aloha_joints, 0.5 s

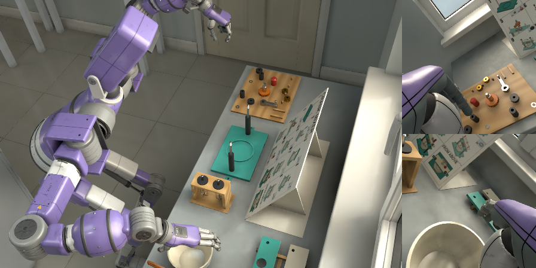R joints 126 98 -91 121 87 -53 4, 441 -372 95, 0 0 -100, 94 33 0, 96, tips 15 -36 106, 21 130 107, 4 130 108, -13 131 104. L joints 126 101 -60 115 96 -83 12, 402 428 253, 0 0 -100, -100 9 0, 18, tips 15 -24 124, 15 -70 125, 6 -43 74, -10 -40 66. Torso joints 304. Base. Camera 696 -944 1287, -20 63 -75, 98 20 -8
[2.206, 1.756, -1.051, 2.014, 1.683, -1.440, 0.208, 0.18, 0.015, -0.024, 0.124, 0.015, -0.070, 0.125, 0.006, -0.043, 0.074, -0.010, -0.040, 0.066, 2.195, 1.717, -1.593, 2.114, 1.525, -0.930, 0.075, 1.00, 0.015, -0.036, 0.106, 0.021, 0.130, 0.107, 0.004, 0.130, 0.108, -0.013, 0.131, 0.104, 0.304, 0.000, 0.000, 0.000]

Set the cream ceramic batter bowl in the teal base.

[2.206, 1.756, -1.051, 2.015, 1.683, -1.440, 0.208, 0.19, 0.015, -0.023, 0.124, 0.015, -0.070, 0.125, 0.006, -0.043, 0.074, -0.010, -0.040, 0.066, 2.167, 1.718, -1.627, 2.137, 1.474, -0.878, 0.108, 1.00, 0.015, -0.036, 0.106, 0.021, 0.130, 0.107, 0.004, 0.130, 0.108, -0.013, 0.130, 0.105, 0.304, 0.000, 0.000, 0.000]
